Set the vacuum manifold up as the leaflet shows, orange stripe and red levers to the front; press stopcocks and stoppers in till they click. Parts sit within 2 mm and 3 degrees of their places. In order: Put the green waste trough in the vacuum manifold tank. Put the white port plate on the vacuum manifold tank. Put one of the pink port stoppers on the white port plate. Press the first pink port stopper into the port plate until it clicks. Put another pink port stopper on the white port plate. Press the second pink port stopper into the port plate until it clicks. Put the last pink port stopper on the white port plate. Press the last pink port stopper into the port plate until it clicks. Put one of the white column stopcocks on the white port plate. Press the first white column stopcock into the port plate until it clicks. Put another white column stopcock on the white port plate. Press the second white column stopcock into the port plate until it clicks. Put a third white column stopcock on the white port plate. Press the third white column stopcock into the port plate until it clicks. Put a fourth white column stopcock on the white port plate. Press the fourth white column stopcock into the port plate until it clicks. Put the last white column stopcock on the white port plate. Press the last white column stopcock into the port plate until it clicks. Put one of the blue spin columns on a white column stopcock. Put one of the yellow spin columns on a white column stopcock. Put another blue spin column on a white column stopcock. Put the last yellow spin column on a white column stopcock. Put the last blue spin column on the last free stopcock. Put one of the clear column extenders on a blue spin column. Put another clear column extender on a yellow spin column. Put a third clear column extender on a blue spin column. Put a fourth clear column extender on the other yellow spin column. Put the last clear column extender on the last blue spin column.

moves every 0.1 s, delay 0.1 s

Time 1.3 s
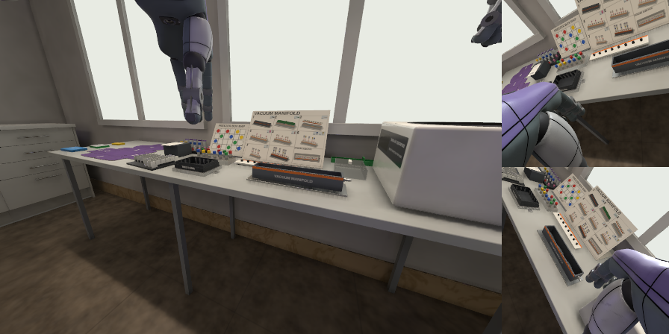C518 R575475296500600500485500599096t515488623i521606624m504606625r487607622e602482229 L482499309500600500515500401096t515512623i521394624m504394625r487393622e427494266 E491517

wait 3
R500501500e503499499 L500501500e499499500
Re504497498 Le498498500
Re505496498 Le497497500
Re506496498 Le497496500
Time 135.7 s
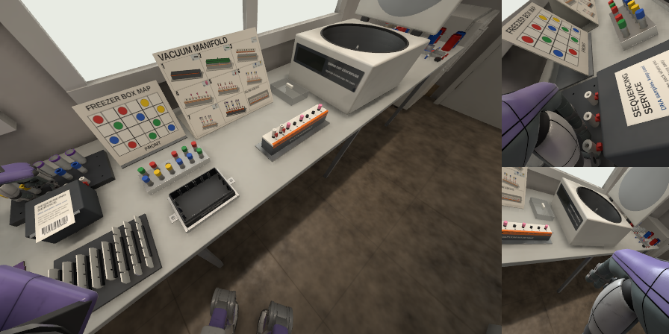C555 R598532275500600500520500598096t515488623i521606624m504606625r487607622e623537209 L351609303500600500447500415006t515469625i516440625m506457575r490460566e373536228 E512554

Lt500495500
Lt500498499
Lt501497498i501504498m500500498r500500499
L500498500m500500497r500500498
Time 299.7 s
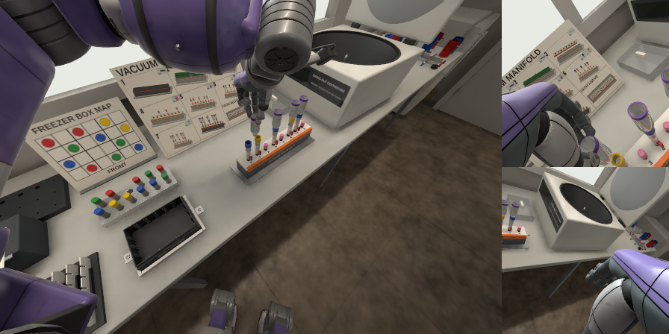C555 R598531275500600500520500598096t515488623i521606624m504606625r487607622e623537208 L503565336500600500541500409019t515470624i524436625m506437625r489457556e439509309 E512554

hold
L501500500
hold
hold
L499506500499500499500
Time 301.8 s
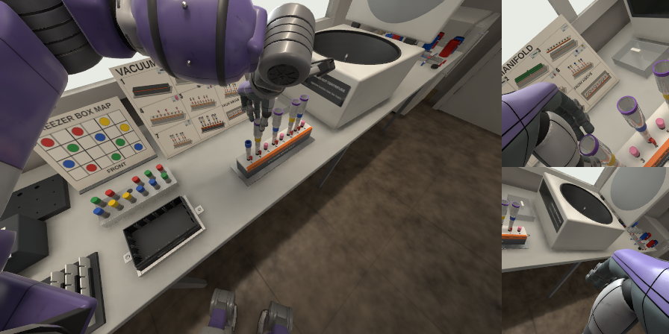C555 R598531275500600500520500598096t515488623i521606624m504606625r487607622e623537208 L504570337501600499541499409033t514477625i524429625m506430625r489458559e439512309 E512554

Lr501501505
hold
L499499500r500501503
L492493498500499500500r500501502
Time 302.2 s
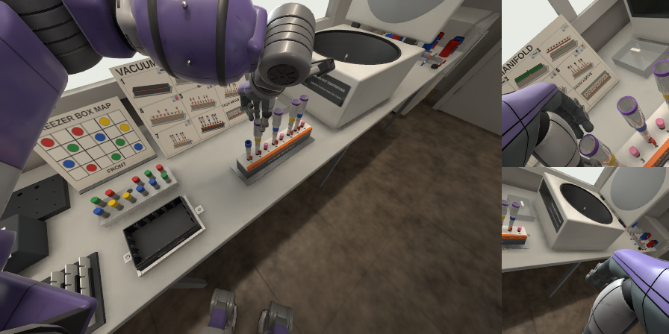C555 R598531275500600500520500598096t515488623i521606624m504606625r487607622e623537208 L504570337501600499541499409035t514478625i524428625m506428625r490459564e439512309 E512554

L481487496500498500500
L463492492500496500500e466493491
L447501488500495500500
L439507485500494500500
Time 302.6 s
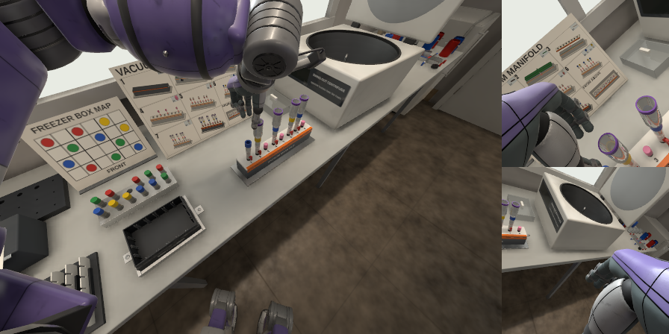C555 R598531275500600500520500598096t515488623i521606624m504606625r487607622e622537208 L493567334501600499544499410035t514478625i524428625m506428625r490460566e426510306 E512554

L437509484500493501500
L438510485499493501500e447509472
L438510485499493501500e447509466
L438509485500493500500e448510459
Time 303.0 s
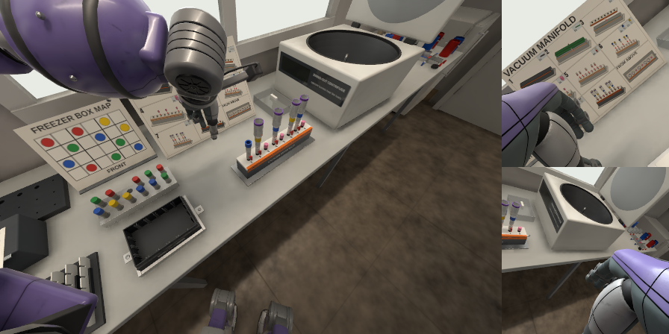C555 R598531275500600500520500598096t515488623i521606624m504606625r487607622e622537209 L467571328501600499553499415035t514478625i524428625m506428625r490460566e402514294 E512554

L438509485500493500500
L438509485500494501500
L438510485499494501500
L438510485499493501500
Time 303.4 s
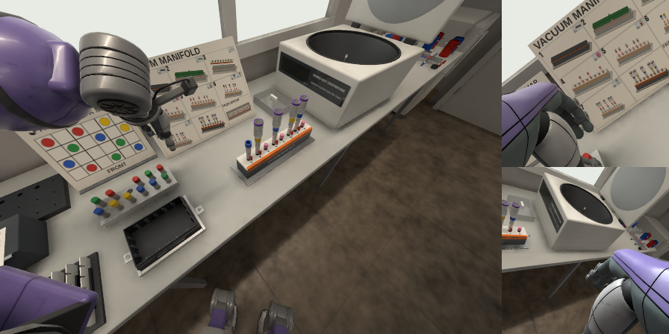C555 R598532275500600500520500598096t515488623i521606624m504606625r487607622e623537209 L440575321501600500560499420035t514478625i524428625m506428625r490460566e383522271 E512554

L439509485500493501500
L439509485500493500500
L439509485500493500500e487519434
L438510485500493501500e492518436
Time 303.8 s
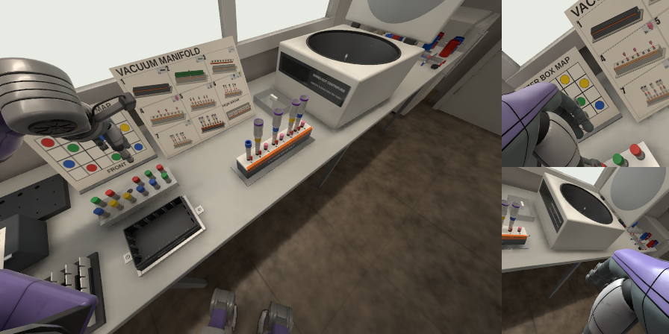C555 R598531275500600500520500598096t515488623i521606624m504606625r487607622e623537209 L415579315501600499568498427035t514478625i524428625m506428625r490460566e373529244 E512554

L437510484500493501500e499516442
L438509485500493501500e502511448
L439509485501494500500e506508455
L438509485501493500500e507507461
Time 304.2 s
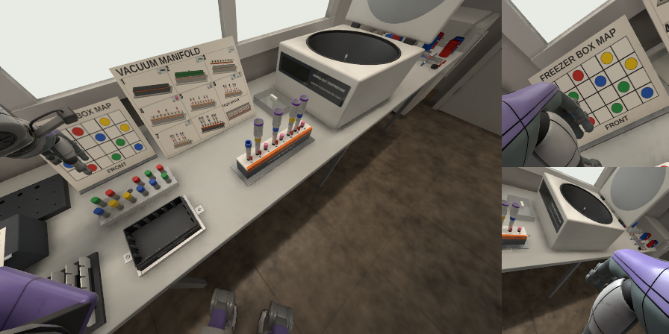C555 R598531275500600500520500598096t515488623i521606624m504606625r487607622e623537209 L388583308501600499575499434035t514478625i524428625m506428625r490460566e374535221 E512554

L439509485500493501500e507506472
L437510485500493501500e506503478
L438510485500494500500e505502482
L438509485500493500500e504504487
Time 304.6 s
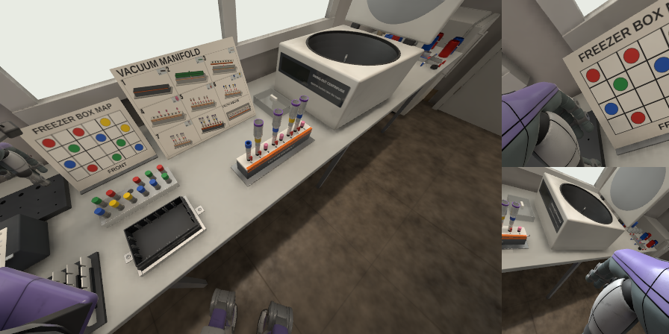C555 R598532275500600500520500598096t515488623i521606624m504606625r487607622e623537209 L362587302501600499581499441035t514478625i524428625m506428625r490460566e377537211 E512554

L439508485501493501500
L439509485500493501500
L438509485500493501500e499499503
L438509486500494501500e497503511
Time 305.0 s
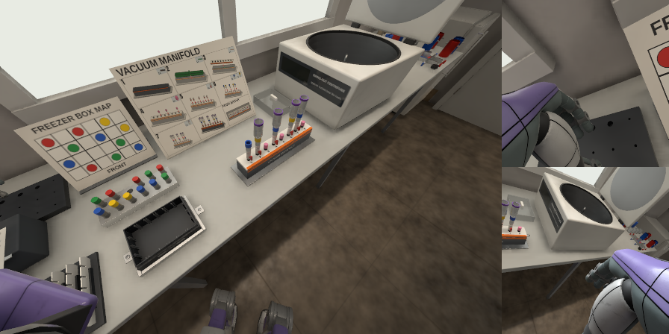C555 R598532275500600500520500598096t515488623i521606624m504606625r487607622e623537209 L336591295501600499586499449035t514478625i524428625m506428625r490460566e377537210 E512554

L439510486500494501500e496502515
L441509487501493501500e495501520
L443508487501493501500e495501524
L455506490500495501500
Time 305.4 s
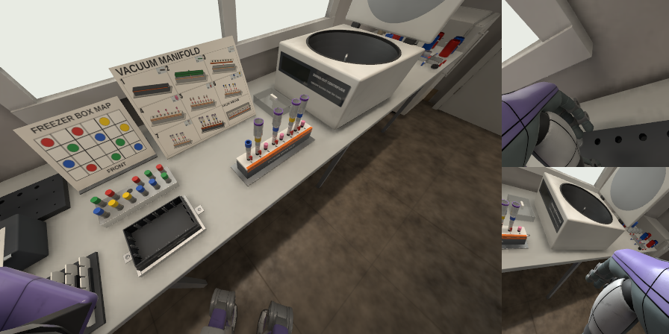C555 R598531275500600500520500598096t515488623i521606624m504606625r487607622e623537209 L311595288501600500591499458035t514478625i524428625m506428625r490460566e375538218 E512554

L469504494500497501500
L481502497500498501500
L487501498
L494501500500499501500
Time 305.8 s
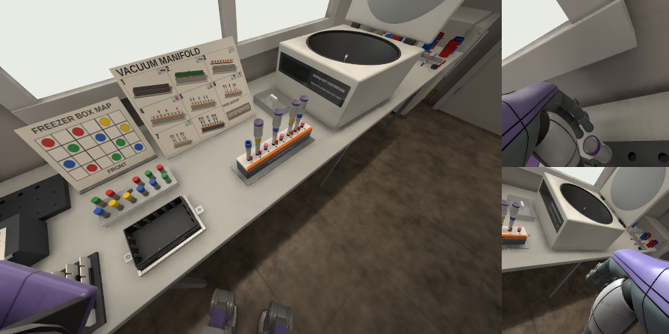C555 R598532275500600500520500598096t515488623i521606624m504606625r487607622e623538209 L298596285500600500592499462035t514478625i524428625m506428625r490460566e374537224 E512554

hold
L500500501
hold
L500500500
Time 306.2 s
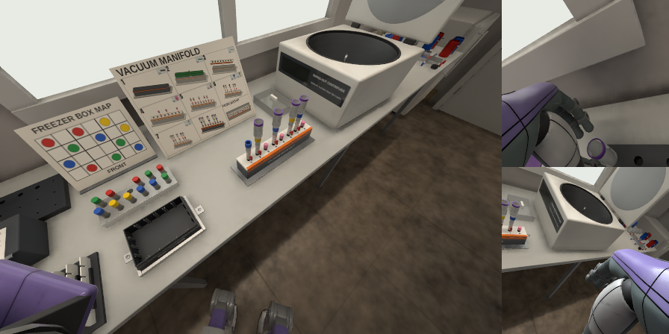C555 R598532275500600500520500598096t515488623i521606624m504606625r487607622e623538209 L297597285500600500593500462035t514478625i524428625m506428625r490460566e374537225 E512554

L500501500
L500505501
L500509502
L500511501
L500509500
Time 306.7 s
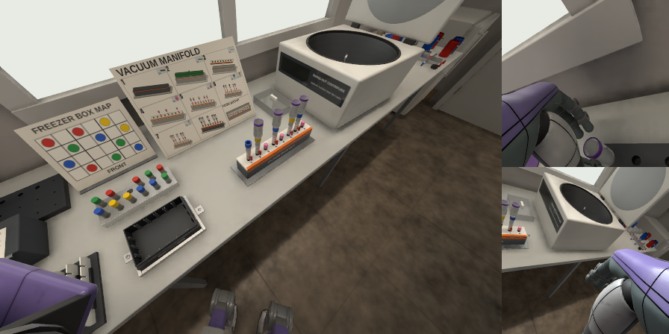C555 R598532275500600500520500598096t515488623i521606624m504606625r487607622e623538209 L297600286500600500593500462035t514478625i524428625m506428625r490460566e374538226 E512554

L500506500
hold
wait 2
Lt501494500i500504500m500505500
hold
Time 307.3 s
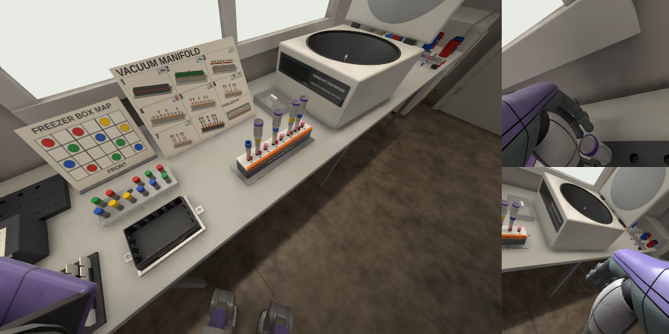C555 R598532275500600500520500598096t515488623i521606624m504606625r487607622e623538209 L297601286500600500593500462035t514478625i524428625m506428625r490460566e374538226 E512554

Lt500494500i500504500m500505500
Lt500494500i500504500m500505500
Lt500495500i500504500m500505500
Lt500495500i500504500m500505500
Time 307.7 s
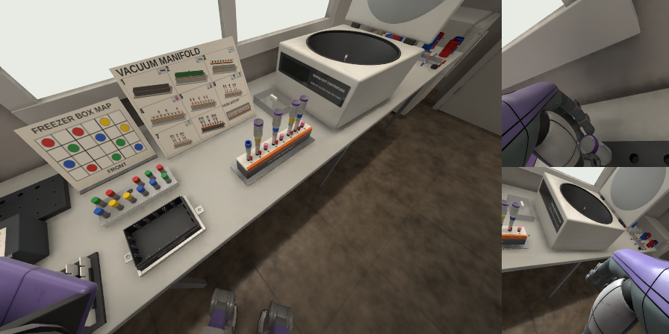C555 R598532275500600500520500598096t515488623i521606624m504606625r487607622e623538209 L297601286500600500593500462022t515471625i524434625m506434626r490460566e374538226 E512554

Lt500497499i499500500m500501499
Lt500493498i499501500m500502499r500500499
Lt501488496i499503499m500504498r500500497
Lt501487496i499506498m500506497
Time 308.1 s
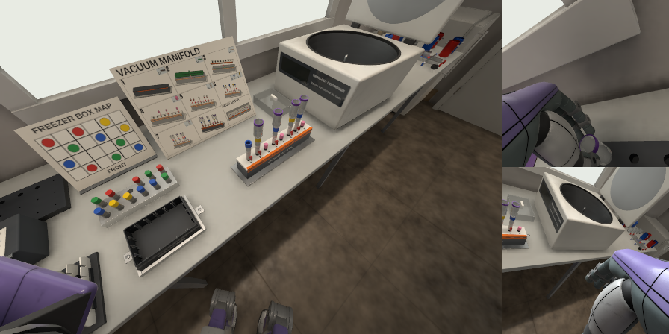C555 R598532275500600500520500598096t515488623i521606624m504606625r487607622e623538209 L297601286500600500593500462021t515470625i523434626m506435626r490460566e374538226 E512554

L502494501r500500497
L505484502500501500500i499507498m500507497r500500497
L519479504500503500500m500506498
L540481508500504499500r500500497e505499470
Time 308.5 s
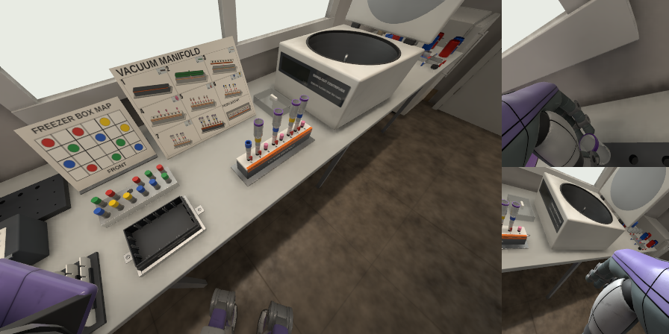C555 R598532275500600500520500598096t515488623i521606624m504606625r487607622e623537209 L299597286500600500592500461019t515469624i523434625m506435625r490460561e374537223 E512554

L556485512500506499500e506500468
L563488514500507500500r500499497e506501473
L566490515500507500500e506498477
L567490515500507499500e505500483
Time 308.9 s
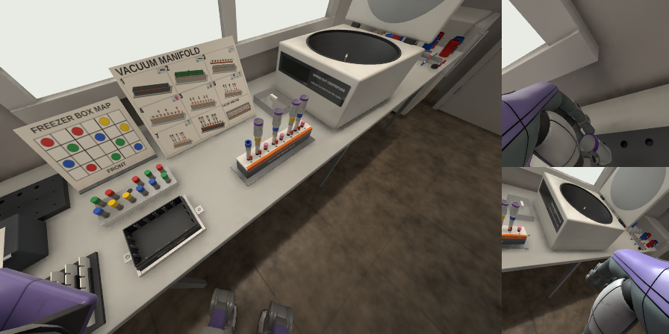C555 R598531275500600500520500598096t515488623i521606624m504606625r487607622e623537209 L322591291499600500589501454019t515469624i523434625m506435625r490459558e377536211 E512554

L567491514500508499500t500489497r500499498e503500491
L565492514500507499500e501499497
L567491515500507499500e499497503
L566491515499507499500e497499508
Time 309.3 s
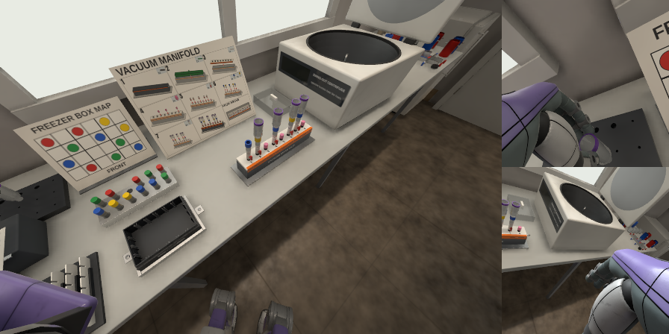C555 R598531275500600500520500598096t515488623i521606624m504606625r487607622e623537208 L349587298499600500583501445019t515469624i523434625m506435625r490458556e377536208 E512554

L565491515499508499500e496500515
L566491516500508499500e494499520
L566491515500507499500e493496528
L565492514499507499500e492493536
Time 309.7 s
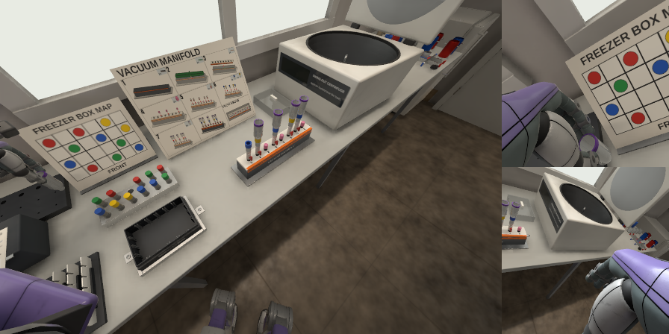C555 R598532275500600500520500598096t515488623i521606624m504606625r487607622e623537209 L377583304499600500577501436019t515469624i523434625m506435625r490458556e375535216 E512554

L564490515500507499500e492491541
L566491515500508499500e495490551
L565490515500508499500e499489558
L565491515499507499500
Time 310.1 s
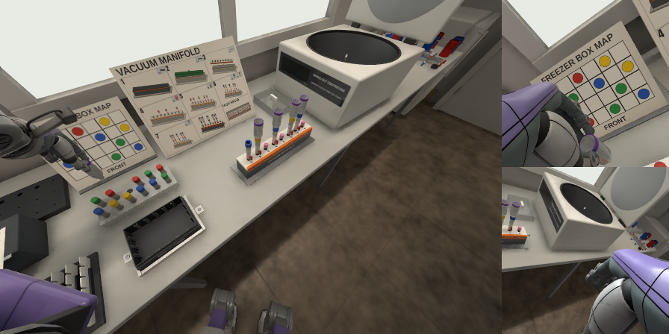C555 R598531275500600500520500598096t515488623i521606624m504606625r487607622e623537209 L404579310500600500570501428019t515469624i523434625m506435625r490458556e373531237 E512554

L564491515499507499500
L565490515500507500500
L565490514500507500500
L565491514500507500500e537478568
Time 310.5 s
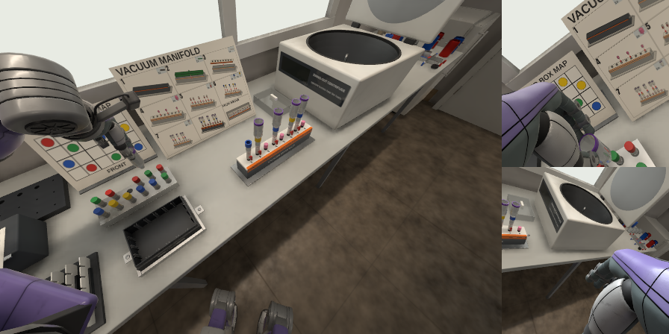C555 R598531275500600500520500598096t515488623i521606624m504606625r487607622e623537208 L431574316499600500562501422019t515469624i523434625m506435625r490458556e380523267 E512554

L566490514500508499500e546477564
L566490515500508499500e550479557
L566490514499508500500e555483551
L565490514500507500500e556486543
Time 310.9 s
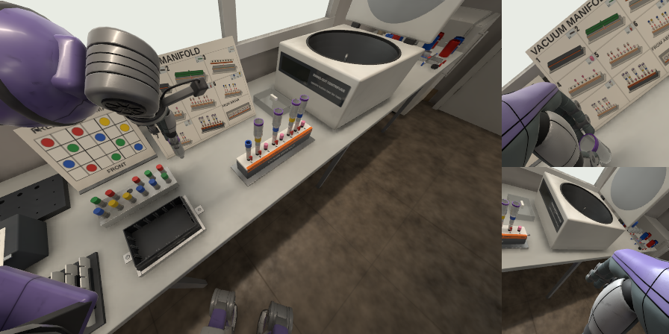C555 R598531275500600500520500598096t515488623i521606624m504606625r487607622e623537208 L459571323500600500554500416019t515469624i523434625m506435625r490458556e401514293 E512554

L563491514500507499500e556489534
L564491514500507499500e555489528
L556492512500507499500e550482518
L543494509501505499500e540485511
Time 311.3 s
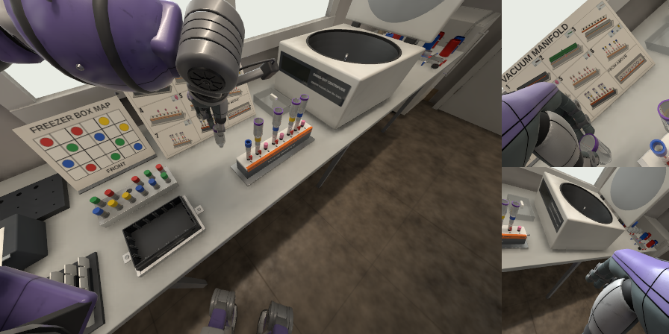C555 R598531275500600500520500598096t515488623i521606624m504606625r487607622e623537208 L486566328500600499545499411019t515469624i523434625m506435625r490458556e425508305 E512554

L527496506501503500500e525493506
L517497504500502500500e515499504
L510498502500502499500e507500502
Le503498500
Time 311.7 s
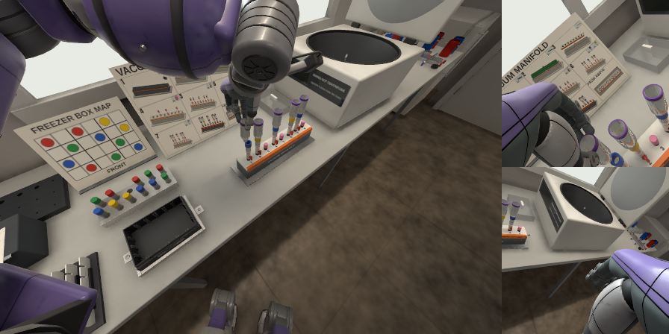C555 R598531275500600500520500598096t515488623i521606624m504606625r487607622e623537209 L497565331499600499541500409019t515469624i523434625m506435625r490458556e433506307 E512554

hold
hold
hold
hold
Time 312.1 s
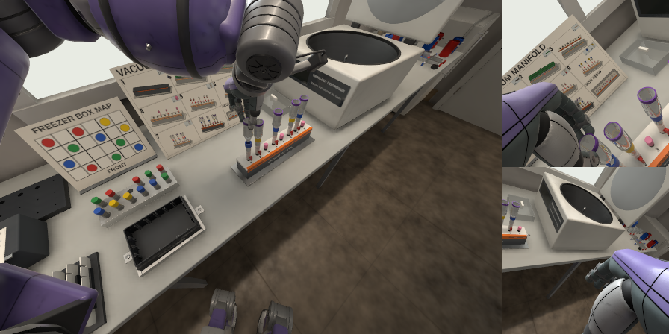C555 R598532275500600500520500598096t515488623i521606624m504606625r487607622e623538209 L497565331500600500540500409019t515469624i523434625m506435625r490458556e433506307 E512554

L499506500501500499500
L499511500502500498500
L499514499
L499511499
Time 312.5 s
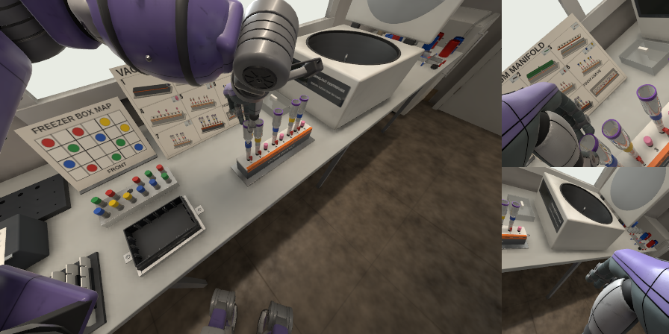C555 R598532275500600500520500598096t515488623i521606624m504606625r487607622e623538209 L497569331502600502541501409019t515469624i523434625m506435625r490458556e432509307 E512554

L500507500
L500503500
hold
hold
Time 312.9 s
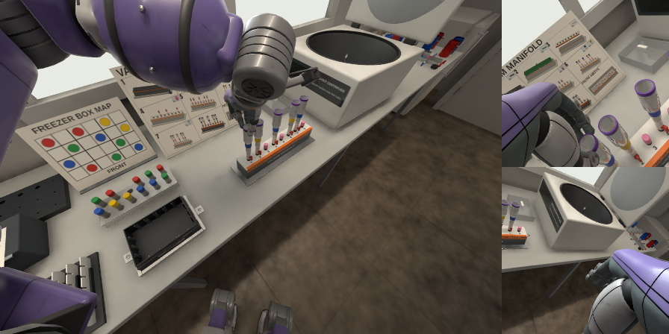C555 R598532275500600500520500598096t515488623i521606624m504606625r487607622e623538209 L497571331502600502540501409019t515469624i523434625m506435625r490458556e432510308 E512554

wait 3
Lt500492498i500505499m500504499r500499500
Lt500497500i500502500m500501500
Lt500501500i500499500m500499500r500501500
Lt500501500i499498500m500499500r500501500
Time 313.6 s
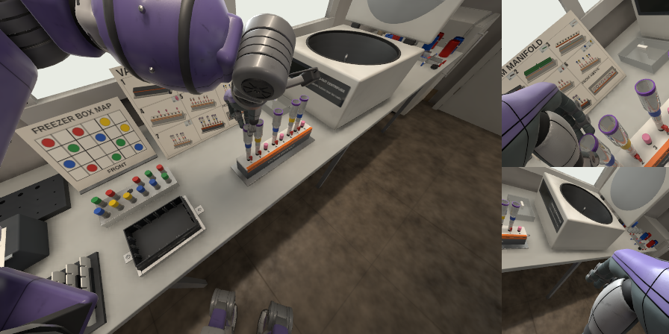C555 R598532275500600500520500598096t515488623i521606624m504606625r487607622e623538209 L497571331502600502541501409021t515470625i524434625m506435625r490457556e432510308 E512554

Lt500502500i500498500m500498500
Lt500502500i500497500m500497500
Lt500507500i500494500m500494500r500500502
Lt500508500i500493500m500493500r500501505
